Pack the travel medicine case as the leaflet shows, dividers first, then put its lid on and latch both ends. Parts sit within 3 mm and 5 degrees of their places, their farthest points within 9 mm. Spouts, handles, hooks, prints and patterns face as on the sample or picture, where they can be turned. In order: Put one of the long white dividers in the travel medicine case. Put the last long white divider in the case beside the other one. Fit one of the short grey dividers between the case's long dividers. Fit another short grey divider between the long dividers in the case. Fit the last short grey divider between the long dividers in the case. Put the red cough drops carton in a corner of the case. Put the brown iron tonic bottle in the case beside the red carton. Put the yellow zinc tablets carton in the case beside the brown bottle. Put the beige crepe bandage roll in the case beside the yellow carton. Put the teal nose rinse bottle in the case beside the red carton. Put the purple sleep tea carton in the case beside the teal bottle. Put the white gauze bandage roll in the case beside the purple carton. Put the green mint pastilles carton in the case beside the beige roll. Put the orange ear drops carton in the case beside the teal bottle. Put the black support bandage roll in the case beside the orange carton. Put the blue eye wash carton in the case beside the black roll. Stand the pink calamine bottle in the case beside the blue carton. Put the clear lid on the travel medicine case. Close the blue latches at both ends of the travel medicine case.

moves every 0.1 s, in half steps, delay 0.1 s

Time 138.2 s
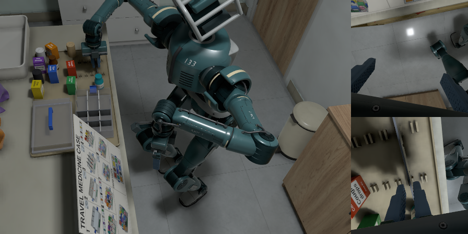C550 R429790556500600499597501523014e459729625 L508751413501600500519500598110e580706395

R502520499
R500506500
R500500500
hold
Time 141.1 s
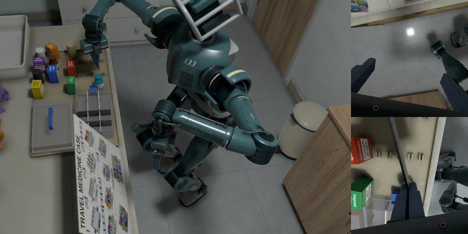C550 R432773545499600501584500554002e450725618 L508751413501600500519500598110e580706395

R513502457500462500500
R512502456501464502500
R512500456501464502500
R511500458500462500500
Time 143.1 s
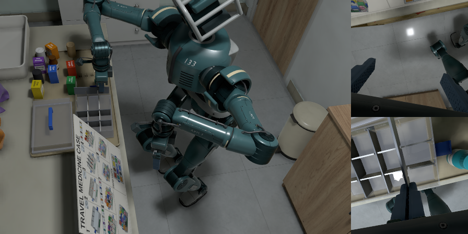C550 R443774506494600498482500598002e429720579 L508751413501600500519500598110e580706395

R500544500
R502538499
R502522499
R503512501
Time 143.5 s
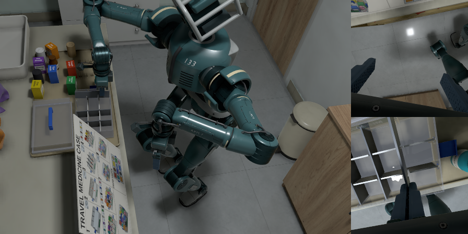C550 R443782506494600499482500598002e429722579 L508751413501600500519500598110e580706395

R503510501
R503510501501500496500
R500512500502500493500
R498516501501500491500
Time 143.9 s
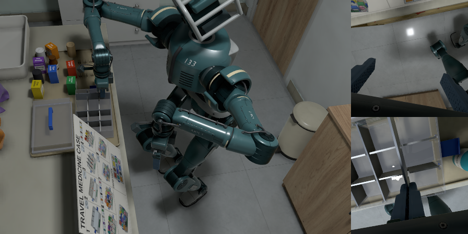C550 R444784506496600499482500598002e428723579 L508751413501600500519500598110e580706395

R497520499501500491500
R497526499
R500530500
R500528500
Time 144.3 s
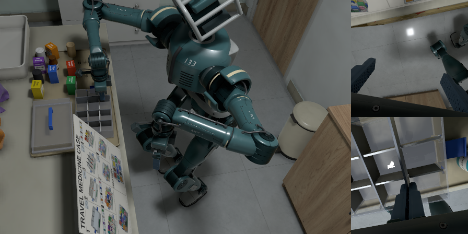C550 R443789506501600500482500598002e428726579 L508751413501600500519500598110e580706395

R500524500
R500518500
R500512500
R500506500
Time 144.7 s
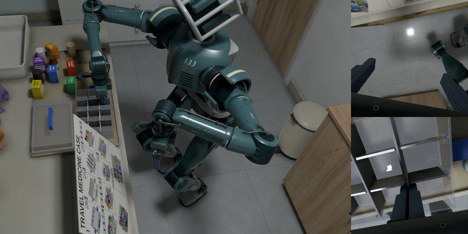C550 R443794506501600500482500598002e428728579 L508751413501600500519500598110e580706395

hold
hold
R500500500500500500512
hold
hold
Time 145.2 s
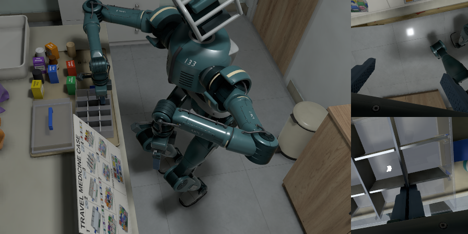C550 R443794506500600500482500598002e428729579 L508751413501600500519500598110e580706395

hold
R500490500
R500474500
R500448500
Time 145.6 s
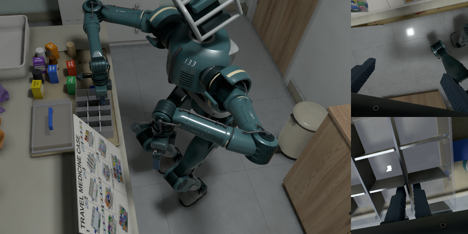C550 R443794506500600500482500598014e428728579 L508751413501600500519500598110e580706395

R499420503
R483418519502498499500
R458442544502496499500e515476550
R438470566500494500540e524490570
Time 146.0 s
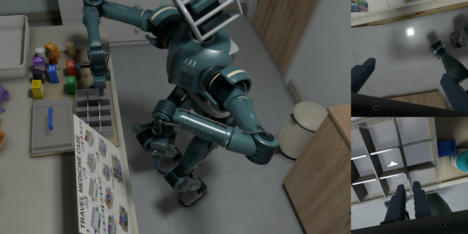C550 R442779507500600500481500598014e429723581 L508751413501600500519500598110e580706395

R428490578500492500540e530502581 L500500500
R426502579500492500540
R426506579500492500535
R427506576501492502500
